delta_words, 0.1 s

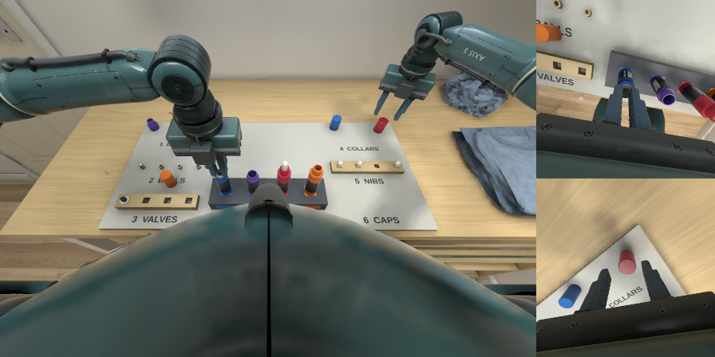R 349 401 487, 0 100 0, 90 0 -43, 46. L -102 348 246, 0 100 1, 100 0 0, 11. Base. Head 0 57. Camera 480, 0 84 54, 100 0 0

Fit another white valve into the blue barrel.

R right 0 L up 1 open 15 B500500500
